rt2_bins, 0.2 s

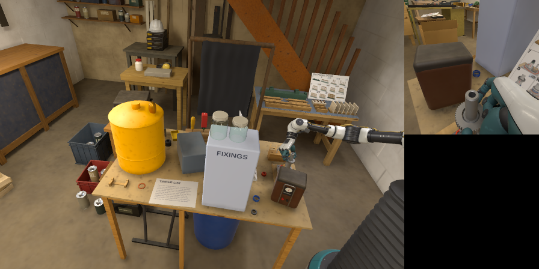R 427 -492 145, -14 55 -82, 94 33 6, 28, tips 17 18 107, 17 77 108, 7 45 62, -10 43 56, -22 42 51. Base. Camera 1184 426 1038, -17 -80 -57, -98 17 5

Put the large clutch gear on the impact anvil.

0 128 129 118 128 128 128 221 128 128 128 128 128 128 128 128 128 128 128 128 128 128 128 128 128 128
